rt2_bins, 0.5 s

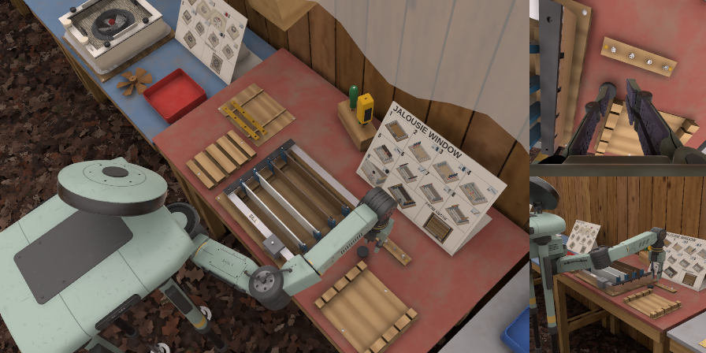R 658 -375 89, 0 1 -100, 30 -95 -1, 26. Base. Camera 140 -767 1520, 25 47 -85, 77 -63 -12

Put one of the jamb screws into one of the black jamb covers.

0 163 71 108 127 128 166 205 128 128 128
